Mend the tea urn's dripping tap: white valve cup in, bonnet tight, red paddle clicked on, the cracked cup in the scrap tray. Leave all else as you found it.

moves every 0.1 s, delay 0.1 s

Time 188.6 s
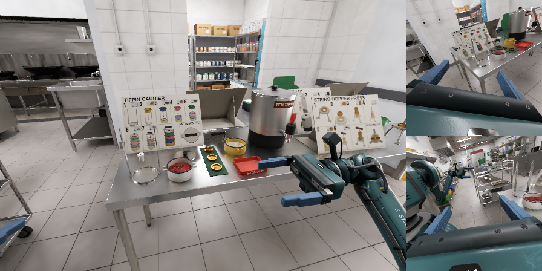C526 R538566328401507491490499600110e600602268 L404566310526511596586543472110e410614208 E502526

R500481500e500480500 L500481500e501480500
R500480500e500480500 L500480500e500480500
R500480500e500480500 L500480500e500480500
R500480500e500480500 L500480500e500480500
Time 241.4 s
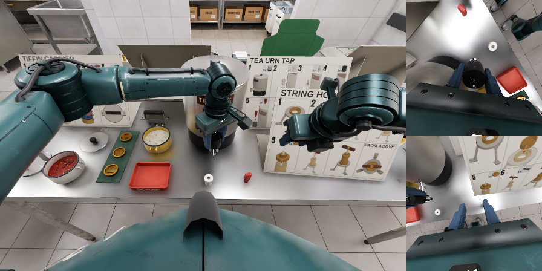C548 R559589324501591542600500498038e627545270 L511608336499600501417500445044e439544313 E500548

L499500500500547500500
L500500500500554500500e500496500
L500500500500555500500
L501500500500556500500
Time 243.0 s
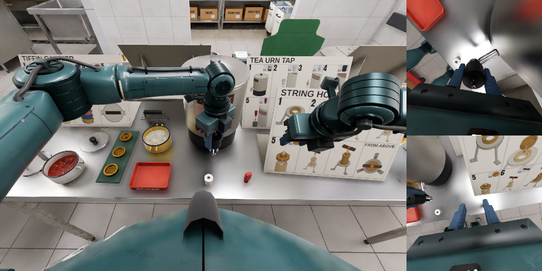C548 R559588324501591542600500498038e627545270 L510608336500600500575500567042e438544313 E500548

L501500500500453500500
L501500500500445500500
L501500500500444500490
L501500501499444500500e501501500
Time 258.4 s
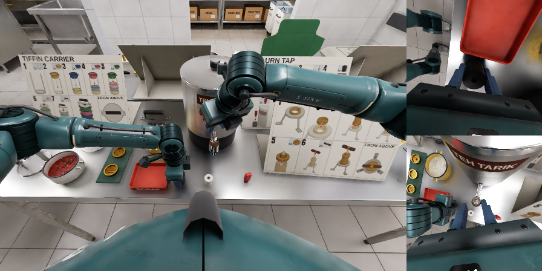C548 R509589338484592536591500541031e592548305 L481641321500600500500500600042e411560304 E500548

R499523503
R500522501 L500502500500501500517
R500518500
R500513500
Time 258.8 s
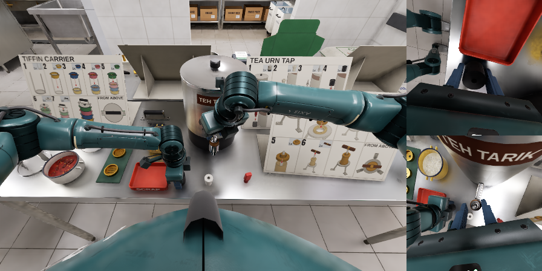C548 R509598339484592536591500541031e591553304 L481642321500600500501500600047e411560304 E500548

hold
R500501500500500501478 L500498500
R500500500 L500493500
L500485500
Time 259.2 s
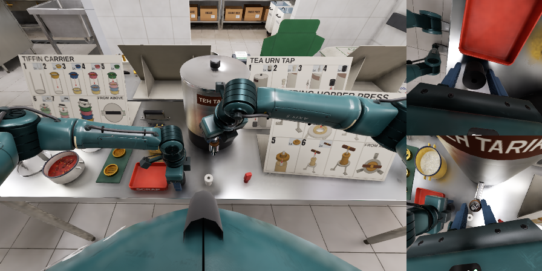C548 R509602339484592536591500541031e591555303 L481642321500600500501500600059e412560304 E500548

L500472500
L499462500501501500500
L496465500503511501500e492477501
L493474500504523503500e493478501
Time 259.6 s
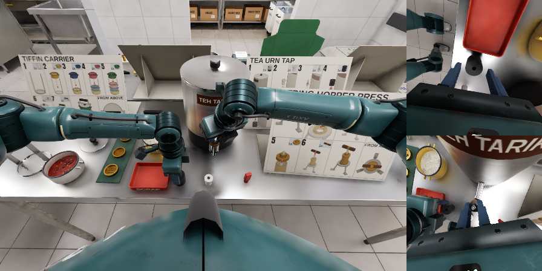C548 R509602339483592536591500541015e592555303 L480630321500600501502499600059e409555304 E500548

L492481500506530504500e492483499
L492485500507533504500e493485498
L491486501507534504500e490485496
L491487501507534504500e490485495
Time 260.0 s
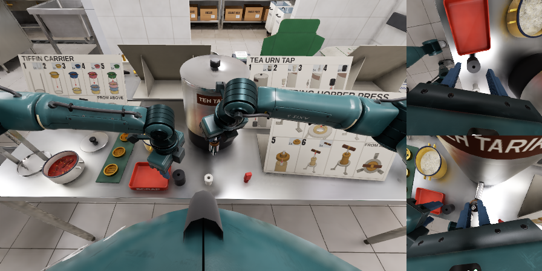C548 R509601339483592536591500541015e592555303 L476620321497599512549491587059e406546304 E500548

L491487500508535504500
L491487500508535504500
L491486500507534504500
L491486500507534505500
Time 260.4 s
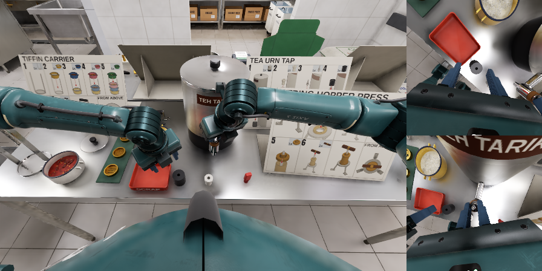C548 R509602339483592536591500541015e592555303 L473615321501597523583487553059e400540300 E500548

L493487500507532504500
L494489500506528503500e487487488
L495492500505521503500e489491490
L497495500503513502500e492497493
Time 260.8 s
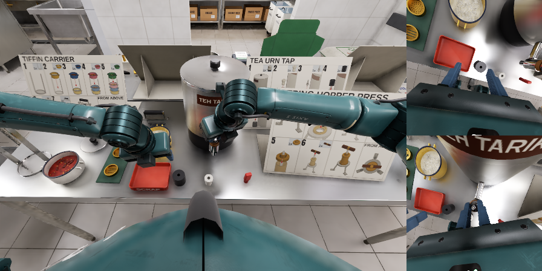C548 R509602339483592536591500541015e592555303 L469609321509594532599490503059e393535295 E500548

L499498500501506501500e496497497
hold
hold
L500500500
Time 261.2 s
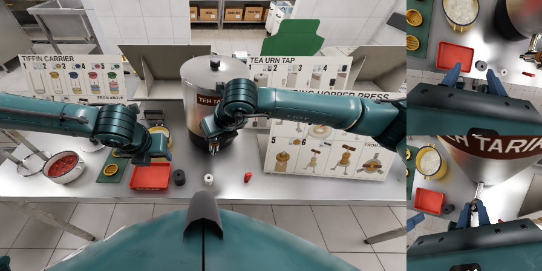C548 R509601339483592536591500541015e592555303 L469607321511594533599491494059e391533293 E500548

R500499500 L500500500500500500488
R500495500 L504497501500502500500
R500490500 L510492503501506501500
R501485500 L520484507503512501500
R504482499500501500500 L529478510504517502500
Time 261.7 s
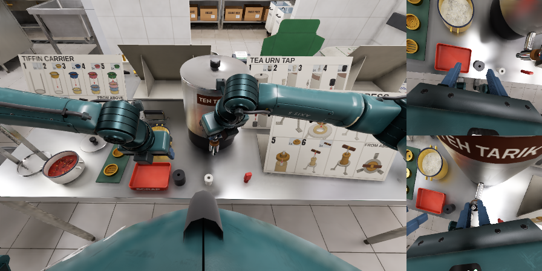C548 R509598339483592536591500541015e592554304 L472605322512594533599492487058e392532294 E500548

R517483495500505499500 L536477511504520502500
R531484491500508500500 L542478513505522502500
R540488487499510500500 L545483514504519502500
R544491486499511500500 L546489515503513502500
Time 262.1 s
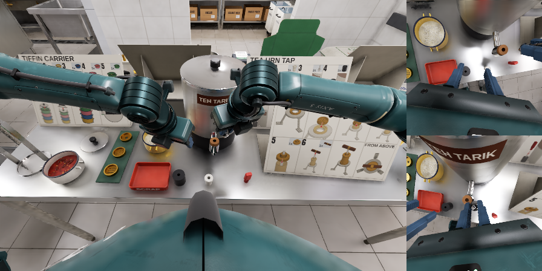C548 R519591336486592538594500533015e597551301 L489595328519592535590497457047e403527301 E500548

R546492486500512500500 L543495514502509501500
R546492486500512499500e535491471 L537500512501507500500
R545492485499512499500e533488469 L526502509501504500500
R545492485499512500500e529490466 L516502505501502500500
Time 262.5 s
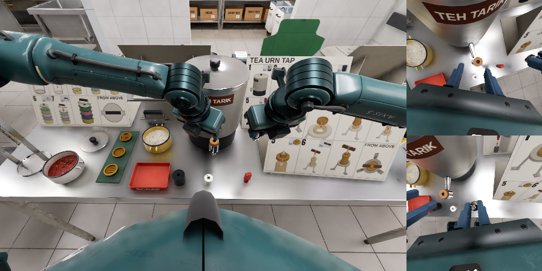C548 R539587330494592539599500516015e612548289 L506594333522591534584500445047e419526308 E500548

R541493487500511500500 L507501502
R535494489500509499500
R525495492499506499500
R515497495499504500500
